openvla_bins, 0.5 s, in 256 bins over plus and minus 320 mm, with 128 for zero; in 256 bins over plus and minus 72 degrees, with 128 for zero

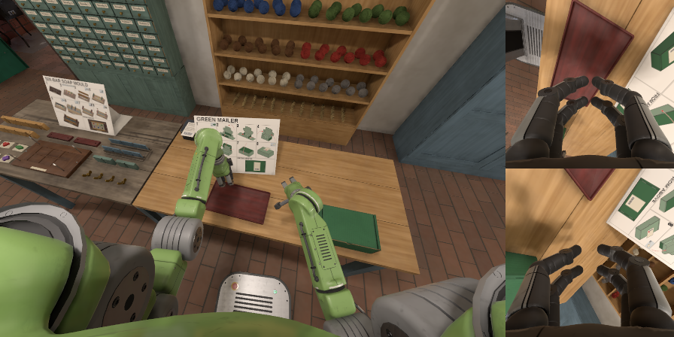R 167 89 786, 6 -6 100, -51 -86 -2, 22, tips 18 -19 147, 18 19 147, -18 19 146, -18 -19 146. L -111 52 816, 14 57 81, -15 -79 59, 4, tips 18 10 147, 18 -10 146, -18 -10 147, -18 10 147. Base. Camera 868, 0 -57 -82

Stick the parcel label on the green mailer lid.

128 128 128 128 128 128 45 128 128 128 128 128 128 128 128 128 128 128 128 128 128 128 128 128 128 8 128 128 128 128 128 128 128 128 128 128 128 128 142 187 134
